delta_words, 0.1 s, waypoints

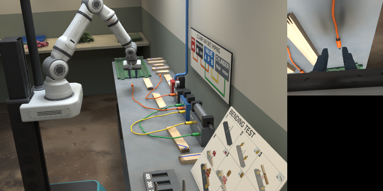R -98 671 2085, 0 92 38, -100 0 -1, 30. Base. Camera 755, -2 36 93, 100 4 0

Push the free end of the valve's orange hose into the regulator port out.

R left 12 down 25 away 29 ccw 5
